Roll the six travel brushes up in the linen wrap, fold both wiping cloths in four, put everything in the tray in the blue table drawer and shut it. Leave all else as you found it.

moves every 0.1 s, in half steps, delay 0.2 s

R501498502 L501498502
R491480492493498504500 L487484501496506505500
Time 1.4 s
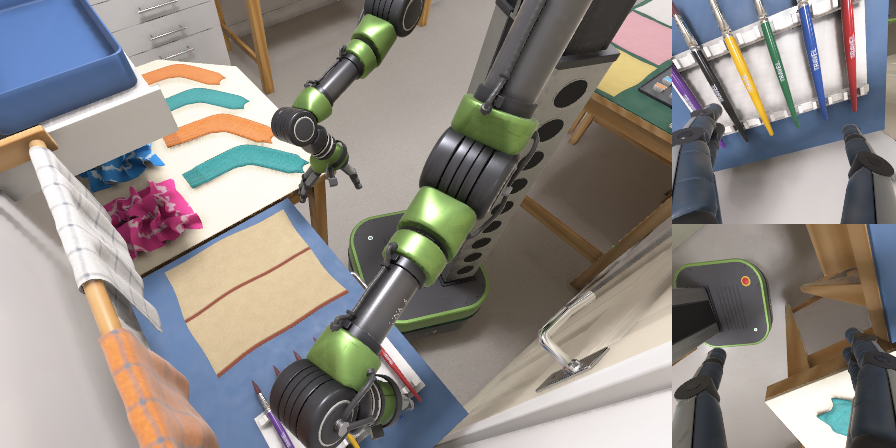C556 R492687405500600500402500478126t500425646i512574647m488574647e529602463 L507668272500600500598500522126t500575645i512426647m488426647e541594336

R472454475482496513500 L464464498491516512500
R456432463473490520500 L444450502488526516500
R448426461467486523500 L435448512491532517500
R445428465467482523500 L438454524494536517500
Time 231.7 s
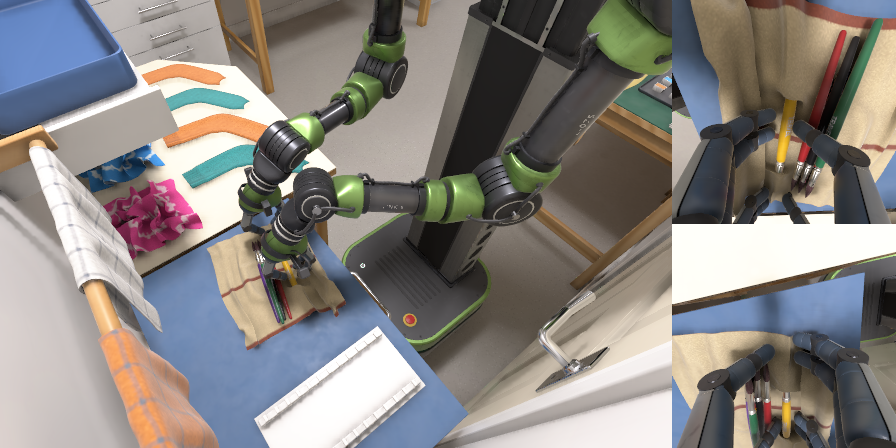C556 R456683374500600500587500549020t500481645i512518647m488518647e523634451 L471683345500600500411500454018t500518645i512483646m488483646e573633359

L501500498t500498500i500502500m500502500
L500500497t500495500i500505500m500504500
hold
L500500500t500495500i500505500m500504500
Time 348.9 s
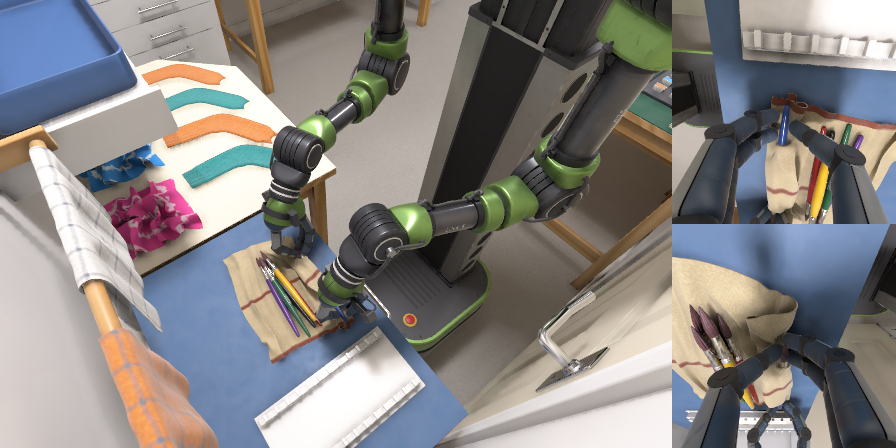C556 R474682358516596478575503566000t500490645i512507646m488509647e525634454 L498682322500600499418500443011t500514645i512486646m488486646e593634363

R502498501
Lm500498501
Lt500500501i500502500m500500501
Lt500496500i500505500m500504501
Lt500495500
Lt500495500i500505500m500505500
Lt500495500i500505500m500501500
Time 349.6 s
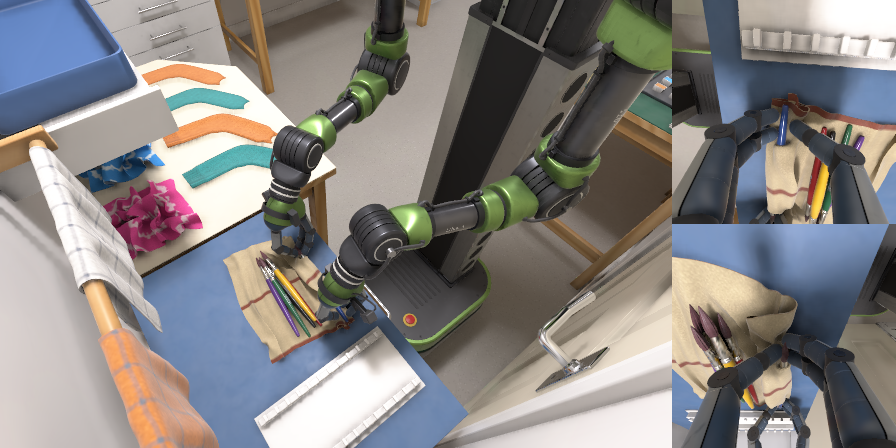C556 R474682358516596478575503566000t500490645i512506646m488509647e525634454 L498682322500600499418499443010t500514646i512487647m488487647e593634363

Lt500499500i500503500m500501499
Lt500495498i500504498m500505498
Lt500492496i500507497m500509497
hold
Lt500492497
hold
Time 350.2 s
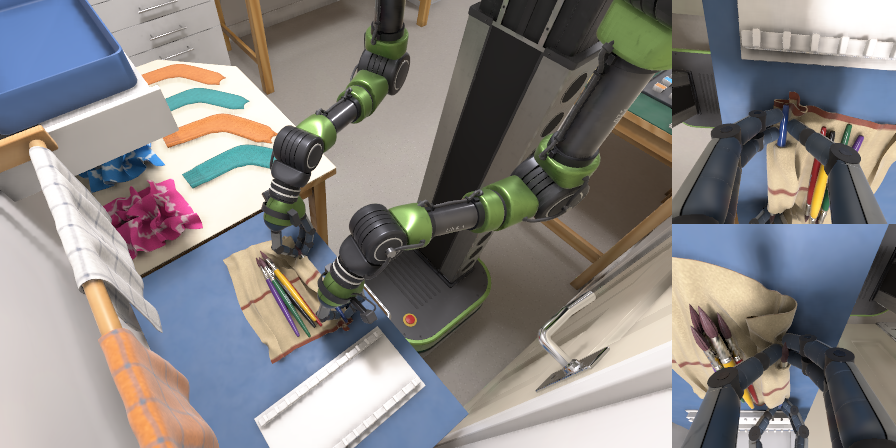C556 R474682358516596478575503566000t500490645i512506646m488509647e525634454 L498682322500600499418499443005t500511646i512491647m488489647e593634363

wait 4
L502502504
L500502507
L497502510
L494502513
L491500516
L490500517
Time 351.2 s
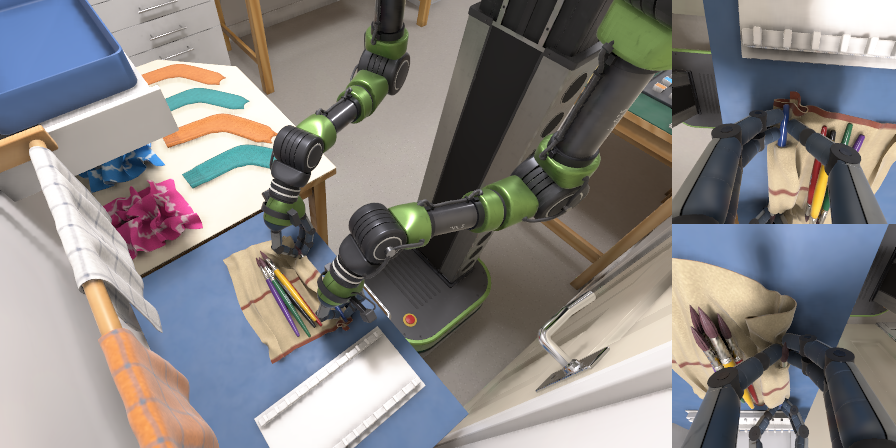C556 R474682358516596478575503566000t500490645i512507646m488509647e525634454 L498682323500600499418499443004t500511646i512491647m488490647e593634363

L491500520t500495498i500503499m500506498
L491500520
L492502519
L491502516
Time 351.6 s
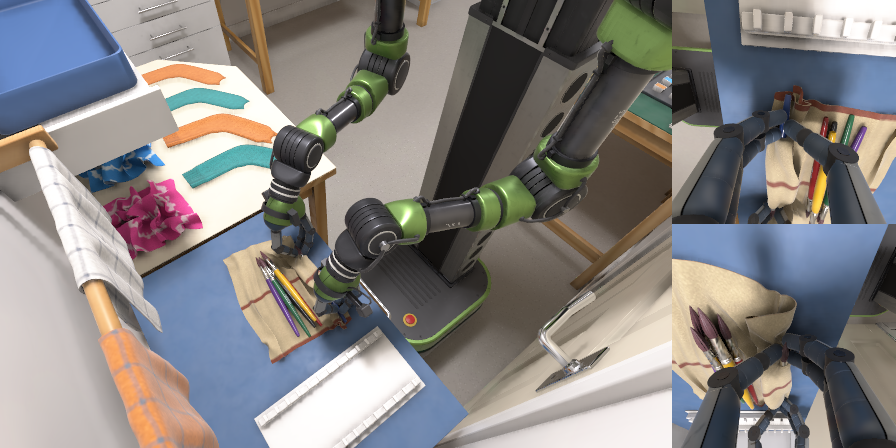C556 R474682358516596478575503566000t500490645i512506646m488509647e525634454 L496682325500600499418499443000t500508644i512494646m488491647e592634362

L492502514
L495502511
hold
L501504506
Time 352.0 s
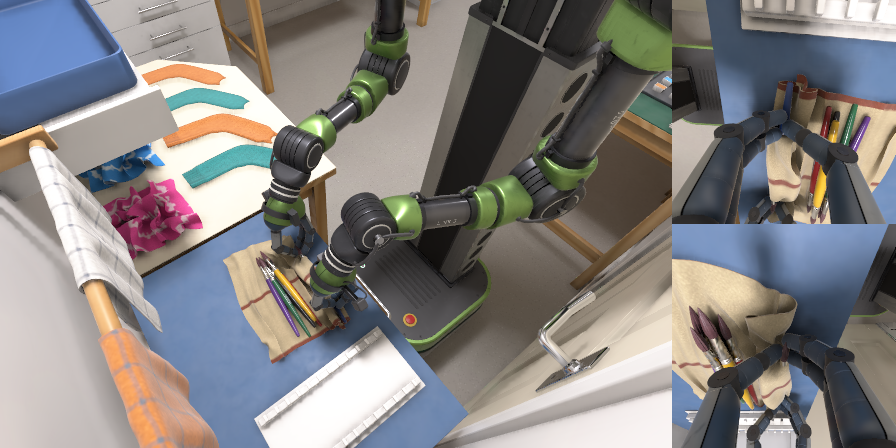C556 R474682358516596478575503566000t500490645i512506646m488509647e525634454 L494681328500600499418499443000t500506644i512494646m488491647e591634362

hold
hold
hold
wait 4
L503502502
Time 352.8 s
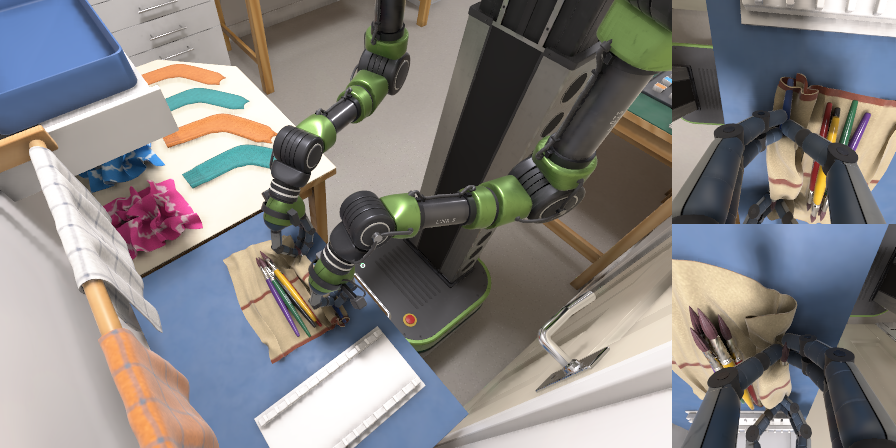C556 R474682358516596478575502566000t500490645i512506646m488509647e525634454 L494681328500600499418499443000t500506643i512494646m488491647e591634361

L503498502t500501501i500499500m500502499
L503496500t500507501i500493500m500496499
L503494500t500512502i500488501m500490500
Lt500513501i500488501m500489500
L503496500t500509501m500492501
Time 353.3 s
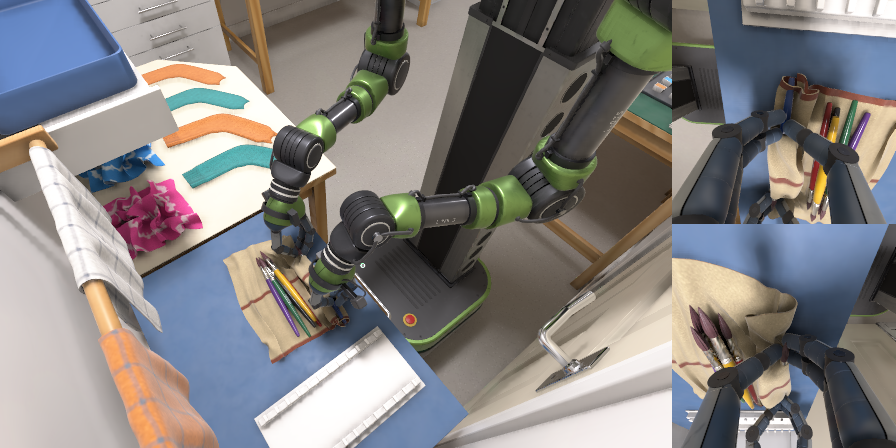C556 R474682358516596478575503566000t500490645i512506646m488509647e525634454 L494681328500600499418500443002t500510644i512492646m488490646e591634362

Lt500504500
Li500498500
hold
hold
L502502501
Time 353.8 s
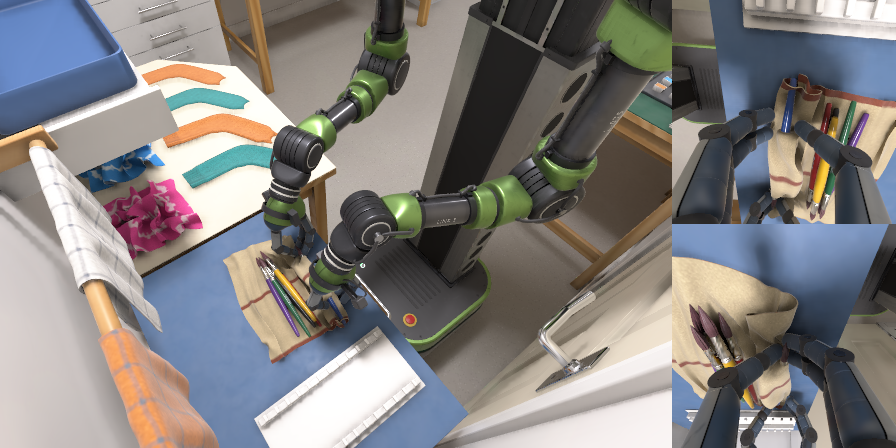C556 R474682358516596478575503566000t500491645i512506646m488509647e525634454 L494680328500600499418500443023t500520645i512481647m488481647e591634362

L503508500
L504512498
L504512498
L504508498
hold
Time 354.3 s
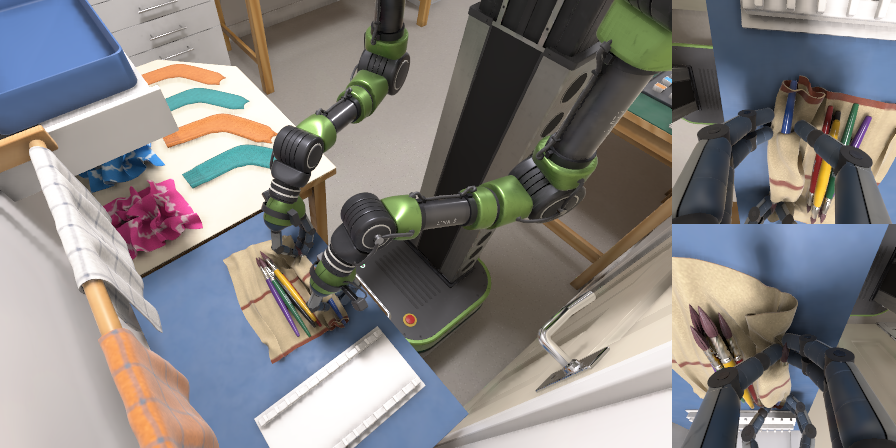C556 R474682358516596478575503566000t500491645i512506646m488509647e525634454 L494682327500600499418500443023t500520645i512481647m488481647e591634362

hold
L502502501
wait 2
R500498503 Lt500501501
R499498504502502501500
R497498508503502502500
R496496509503502502500
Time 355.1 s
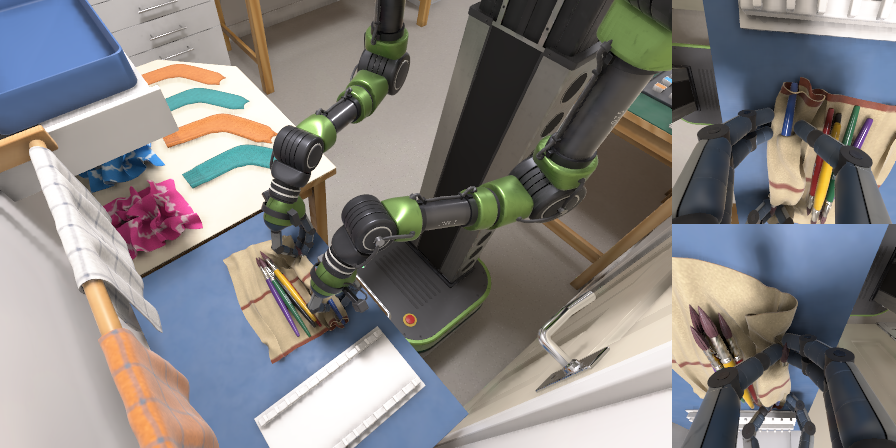C556 R474682358516596478575503566000t500491645i512506646m488509647e525634454 L494683327500600499418499443022t500520645i512481647m488481647e592634362

R494494513503502502500
R494494513503502502500
R492494514505502503500
R494494513505502503500 Lt500502501
